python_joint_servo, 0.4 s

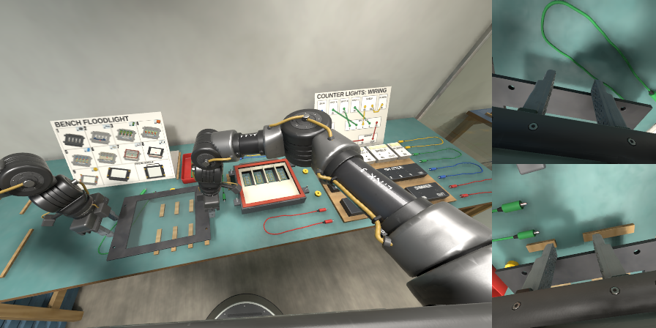R joints 84 -12 -104 76 -70 -1 80, 458 108 938, -2 11 -99, -99 -15 0, 48. L joints 95 69 -119 112 -61 -3 50, 406 439 938, 2 -12 -99, 99 16 0, 48. Torso joints 836. Base. Camera 128 -2 1530, 67 -3 -74, -5 -100 0
right.servo_j([1.472, -0.213, -1.810, 1.326, -1.222, -0.021, 1.388])
right.gripper.move(0.048)
left.servo_j([1.649, 1.196, -2.077, 1.960, -1.068, -0.056, 0.878])
left.gripper.move(0.048)
torso.move(0.836)
base.move(0.000, 0.000, 0.000)

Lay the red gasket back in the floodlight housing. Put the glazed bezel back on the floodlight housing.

right.servo_j([1.509, -0.051, -1.775, 1.459, -1.227, -0.007, 1.355])
left.servo_j([1.674, 1.049, -2.042, 2.012, -1.077, -0.045, 1.069])
torso.move(0.839)
